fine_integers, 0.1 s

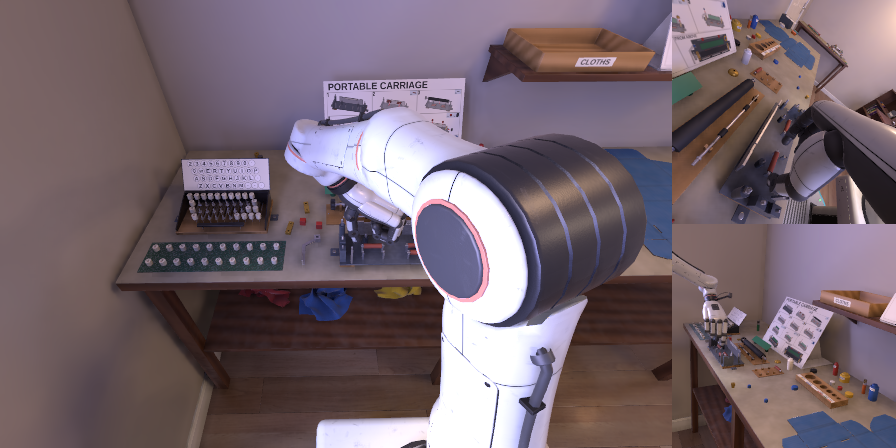R 539 51 69, 0 0 -100, 1 -100 0, 40, tips 21 24 176, 22 108 178, 9 62 104, -14 58 92, -31 56 83. Base. Camera 23 155 628, 71 -2 -71, -2 -100 0
53861,5122,6907,31395,145,68,3958,2077,2436,17633,2150,10838,17784,899,6210,10385,-1396,5769,9195,-3059,5592,8320,0,0,0

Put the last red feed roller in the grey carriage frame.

53938,4999,7131,31389,137,60,4159,2177,2236,17633,2150,11038,17784,900,6217,10425,-1396,5669,9395,-3026,5601,8355,-1,2,1
